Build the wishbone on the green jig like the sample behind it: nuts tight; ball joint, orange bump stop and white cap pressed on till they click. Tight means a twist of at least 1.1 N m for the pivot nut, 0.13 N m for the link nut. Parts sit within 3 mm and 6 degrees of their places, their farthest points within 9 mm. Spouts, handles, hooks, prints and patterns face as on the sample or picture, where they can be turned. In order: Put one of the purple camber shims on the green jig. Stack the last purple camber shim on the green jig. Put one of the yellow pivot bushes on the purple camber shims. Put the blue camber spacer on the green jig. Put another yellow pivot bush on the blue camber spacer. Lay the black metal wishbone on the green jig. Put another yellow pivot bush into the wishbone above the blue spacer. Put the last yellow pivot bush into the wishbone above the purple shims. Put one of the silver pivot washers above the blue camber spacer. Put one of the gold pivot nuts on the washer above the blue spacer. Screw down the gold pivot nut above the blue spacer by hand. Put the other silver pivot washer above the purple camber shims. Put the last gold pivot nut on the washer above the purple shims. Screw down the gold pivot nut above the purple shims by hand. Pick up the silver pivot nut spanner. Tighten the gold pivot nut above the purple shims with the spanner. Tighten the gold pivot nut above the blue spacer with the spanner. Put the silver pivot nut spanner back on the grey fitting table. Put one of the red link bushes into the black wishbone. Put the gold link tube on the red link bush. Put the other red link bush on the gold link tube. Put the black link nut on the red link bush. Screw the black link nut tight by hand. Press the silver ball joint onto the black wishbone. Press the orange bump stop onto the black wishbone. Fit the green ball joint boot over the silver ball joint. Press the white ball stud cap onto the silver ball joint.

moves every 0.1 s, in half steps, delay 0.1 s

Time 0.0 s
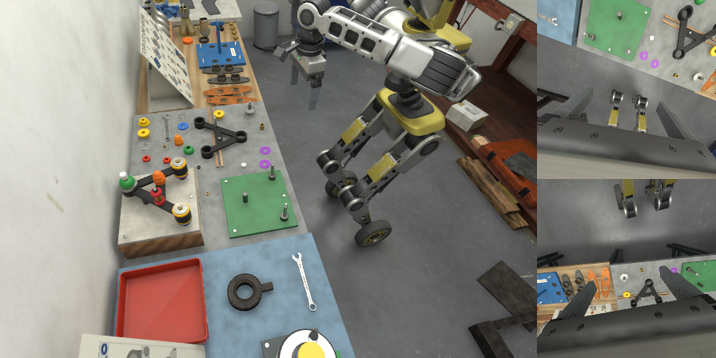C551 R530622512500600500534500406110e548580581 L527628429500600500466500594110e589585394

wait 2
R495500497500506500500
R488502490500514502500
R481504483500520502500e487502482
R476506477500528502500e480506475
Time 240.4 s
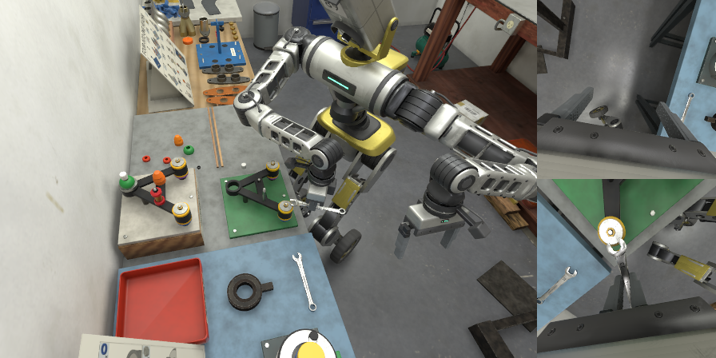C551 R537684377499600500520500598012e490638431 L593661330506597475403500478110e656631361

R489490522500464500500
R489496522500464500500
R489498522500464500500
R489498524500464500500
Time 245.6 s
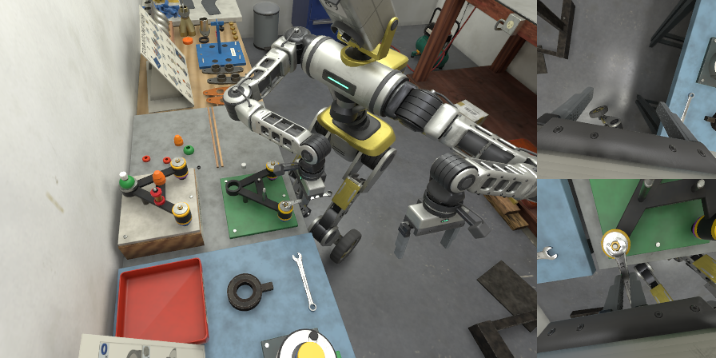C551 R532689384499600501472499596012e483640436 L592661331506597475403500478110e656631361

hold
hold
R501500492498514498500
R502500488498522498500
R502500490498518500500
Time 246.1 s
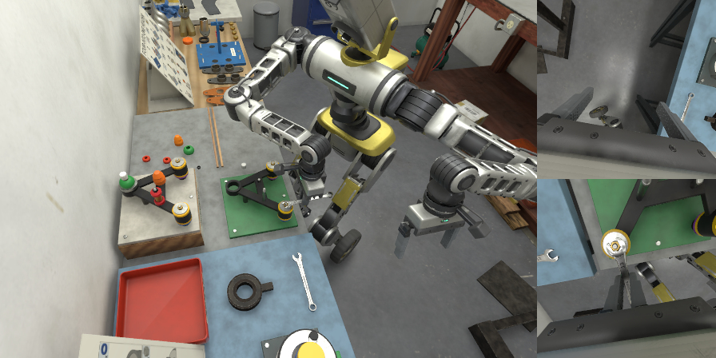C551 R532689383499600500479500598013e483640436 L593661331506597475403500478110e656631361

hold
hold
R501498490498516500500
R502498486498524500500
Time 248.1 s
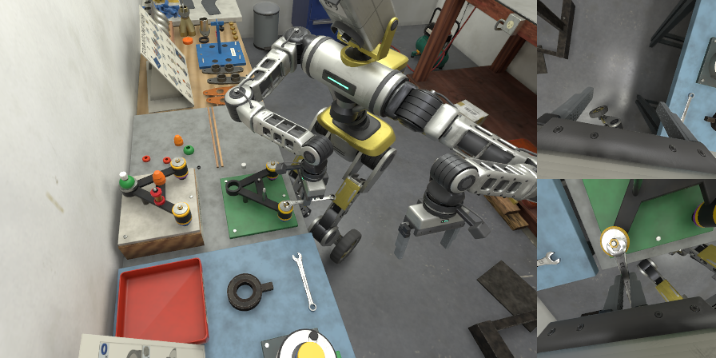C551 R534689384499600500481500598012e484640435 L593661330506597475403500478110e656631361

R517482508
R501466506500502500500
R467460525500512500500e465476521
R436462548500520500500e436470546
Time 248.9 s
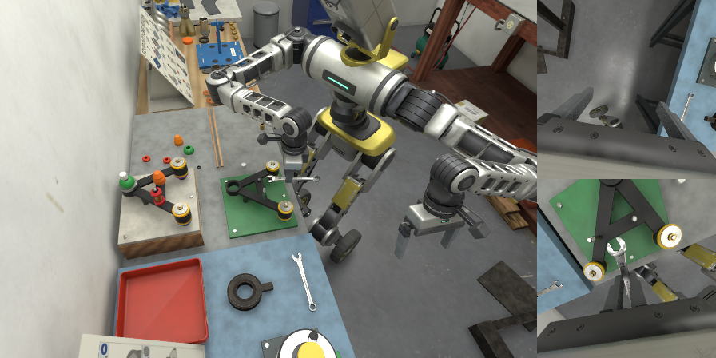C551 R515679401500600500505500600012e466635453 L592661330506597475403500478110e656631361

R413502567502528500500
R413504567502528500500
R413504567500526500500
R413502567500526500500
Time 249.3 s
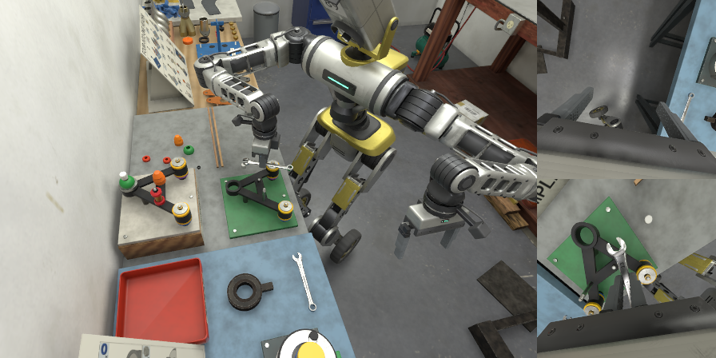C551 R496680416500600500525500597012e456636475 L592661330506597475402500478110e656631361

R413504567502526500500
R413508566502526500500
R413512566500526502500
R415512565500526502500
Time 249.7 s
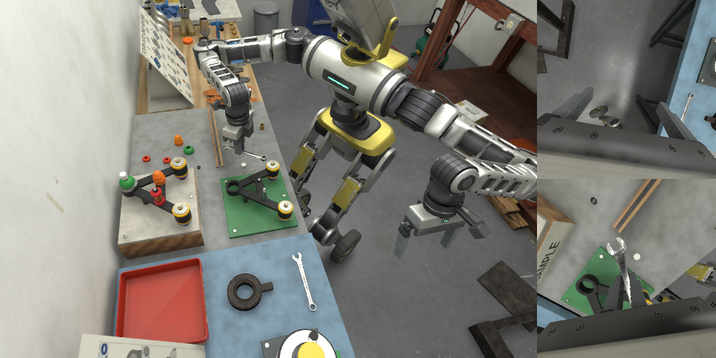C551 R477682431500600500544500590012e453635498 L592661330506597475403500478110e656631361

R415514567500528500500
R415514565500528500500
R415514565500526500500
R413514566500526502500
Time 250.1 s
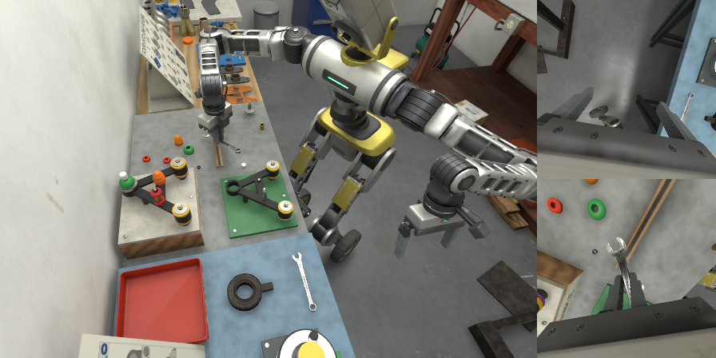C551 R458685445500600500562500579012e457634517 L592661330506597475403500478110e656631361

R413514567500526502500
R415514565500526500500
R415514565500526500500
R415516565500528500500
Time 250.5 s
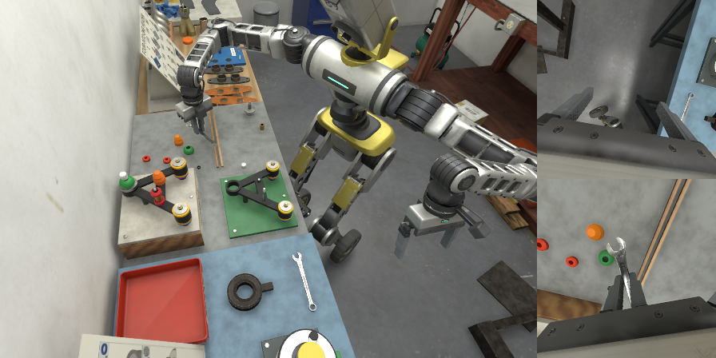C551 R439688460500600500576500565012e461632529 L592661330506597475403500478110e656631361

R415514567500528502500
R413514567500526502500
R413514566500526500500
R415518565500526500500
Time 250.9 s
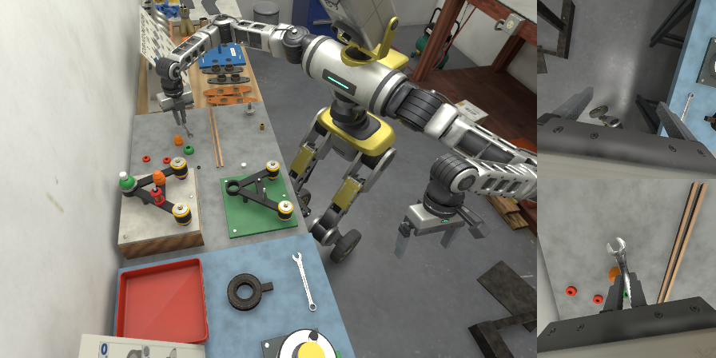C551 R420692475501600499588500548012e463632532 L593661330506597475403500478110e656631361

R420528560502526502500
R429540553502526502500
R449550538500522502500
R469554525500516502500
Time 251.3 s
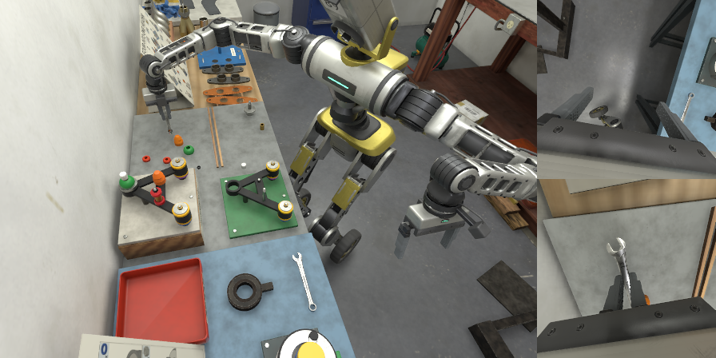C551 R405700487500600500595500530012e462634530 L592661330506597475402500478110e656631361

R485546510
R496536501500502500500
R502526498
R502518498
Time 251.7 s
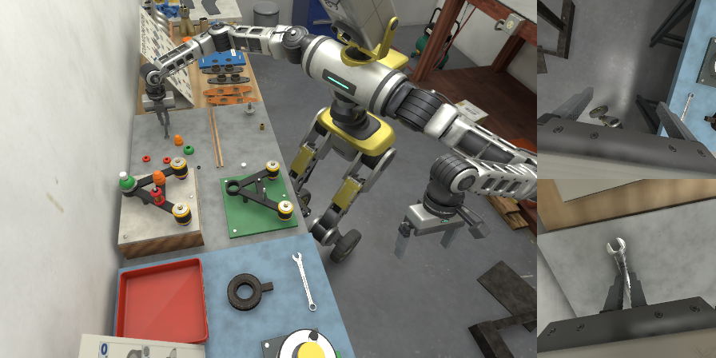C551 R403708488500600500596500527012e461637528 L592661330506597475403500478110e656631361

R500508500
hold
hold
R500500500500500500515
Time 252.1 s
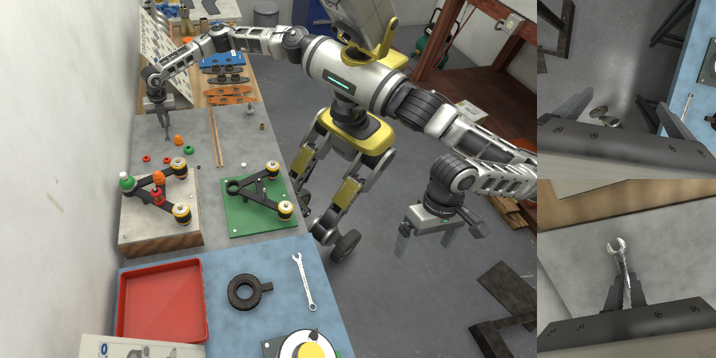C551 R403709488500600500596500527012e461638527 L592661330506597475403500478110e656631361

hold
hold
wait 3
R502482500
R499464494502498502516
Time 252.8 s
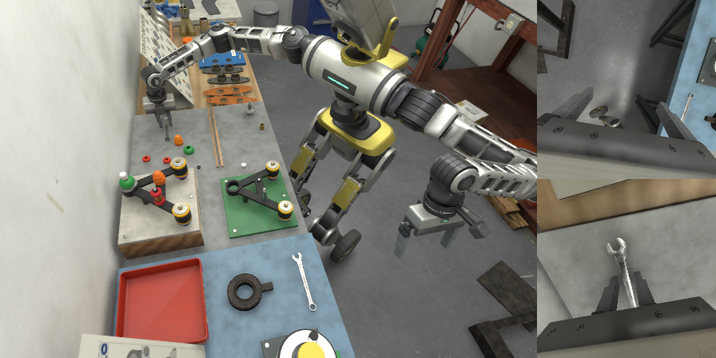C551 R403709488500600500596500527027e461637528 L592661330506597475403500478110e656631361

R493454467508490503500
R488454433515480504500e476494447
R485464413517474508500e469498426
R484476405520472509500e471500411
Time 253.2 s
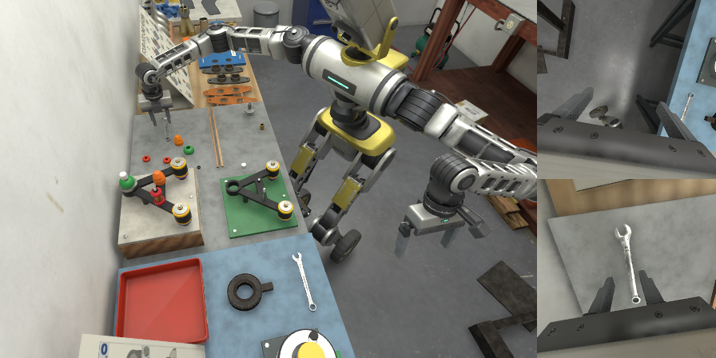C551 R401699478497600507593500537043e457636518 L592661330506597475403500478110e656631361

R484486403520472509500
R481488402518472510500
R481494402516474510500
R482500406516474512500
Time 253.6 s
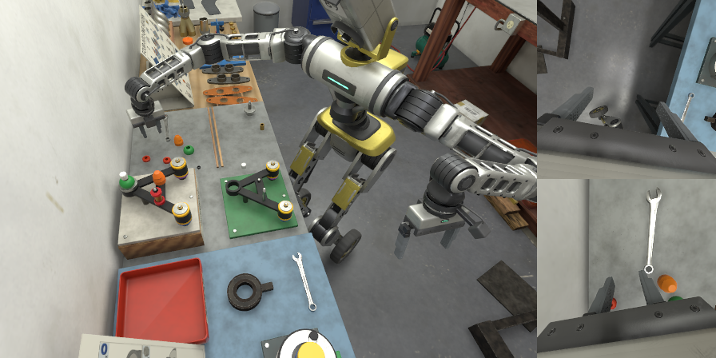C551 R397696457487597519583500555043e453636496 L592661330506597475403500478110e656631361

R485510423514478510500
R488518445509482509500
R494516471
hold
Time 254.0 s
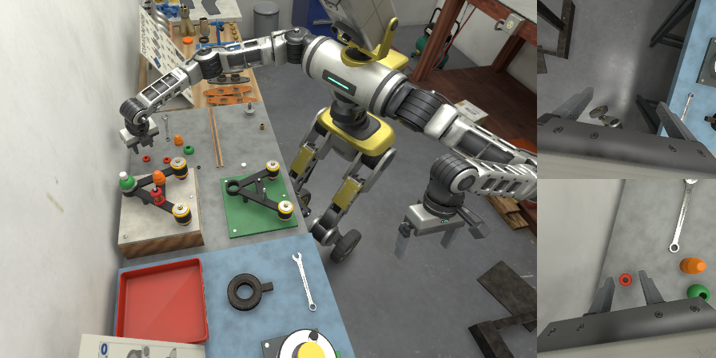C551 R395699442478594525574499568043e455638481 L592661330506597475403500478110e656631361

hold
hold
R500524500
R500544502
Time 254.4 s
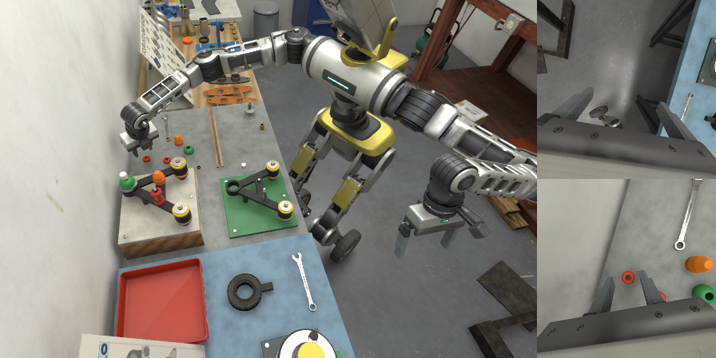C551 R394699442477594525574500568043e455638480 L593661330506597475403500478110e656631361

R500544502
R500530500
R502516500
hold
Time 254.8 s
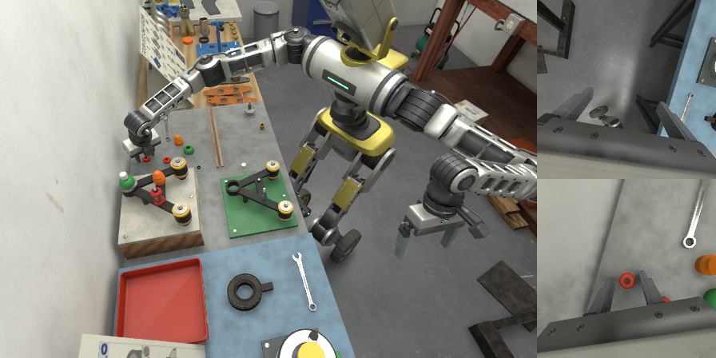C551 R395708442477594525574500568043e456642479 L593661330506597475403500478110e656631361

hold
R500500500500500500460
R500500498500500500460
R500500500500500500472
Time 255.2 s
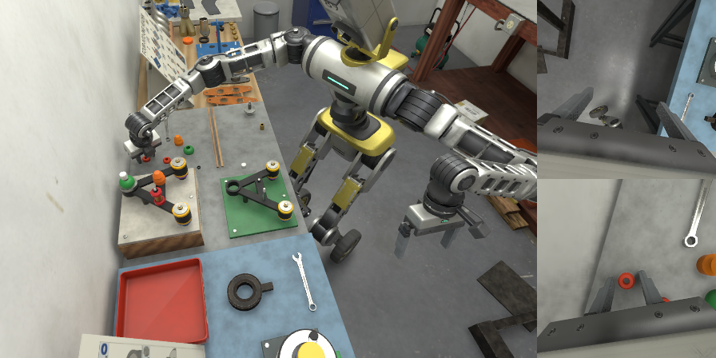C551 R395708442477594525574500567027e456642479 L593661330506597475403500478110e656631361

hold
hold
hold
R500482498
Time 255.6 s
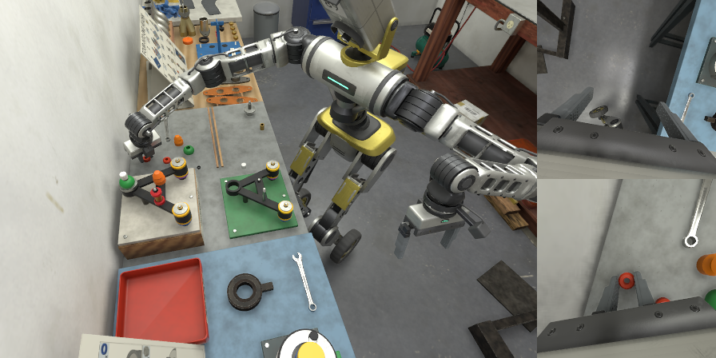C551 R395708442477594525574500567027e456642479 L593661330506597475403500478110e656631361

R504462497500498500500
R522440487500488500500
R545428477500476500500
R562424469500472500500
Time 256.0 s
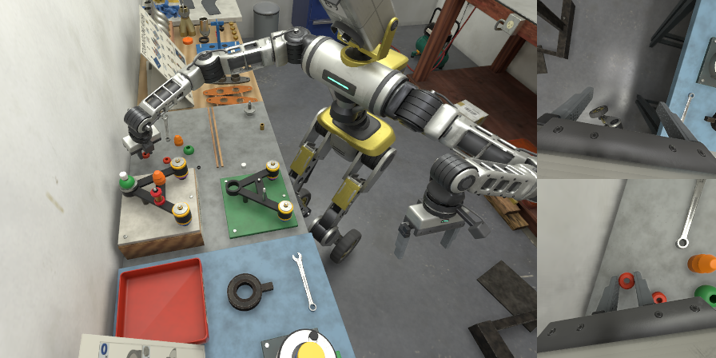C551 R398698440475594524569500572027e454637486 L592661330506597475403500478110e656631361

R572430465500472500500
R575434461500470500500
R577436460500470498500
R579438458502470498500
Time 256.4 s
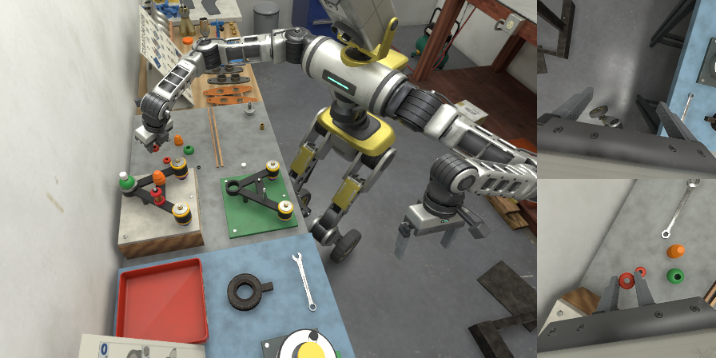C551 R413683432470594517551501586027e453631491 L592661330506597475403500478110e656631361

R579440460502470498500
R579438458500470498500
R579440458500472498500
R583448457500472500500e504462473
